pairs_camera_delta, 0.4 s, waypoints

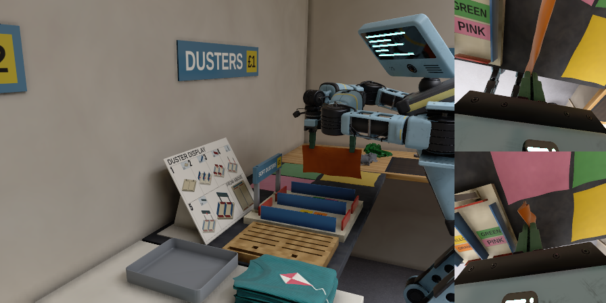R 372 -26 1714, 1 98 22, 47 -20 86, 2. L 523 -9 1636, 1 98 22, 47 -20 86, 2. Base. Camera 551, -1 -98 -21

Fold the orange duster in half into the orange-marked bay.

R: position x=-8 y=-3 z=-4 rotation rx=+0.0 ry=-0.1 rz=+0.1 grip=-2 | L: position x=-7 y=-7 z=-5 rotation rx=+0.0 ry=-0.1 rz=+0.1 grip=-2 | base forward=+0 left=+0 turn_left=+0.0
